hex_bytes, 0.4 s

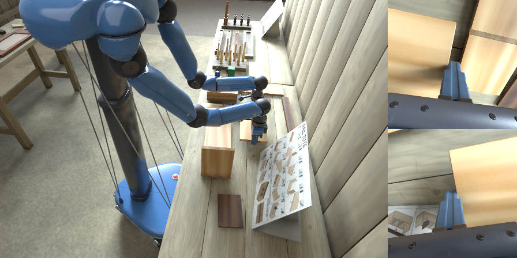R 299 930 867, -1 100 -3, 15 3 99, 0. L 327 928 1066, 0 100 3, 13 -3 99, 0. Base. Camera 993, 0 69 72, 100 1 0

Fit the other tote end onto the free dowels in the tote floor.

800800800800800800FC6800800804800800800FFF7727BB800
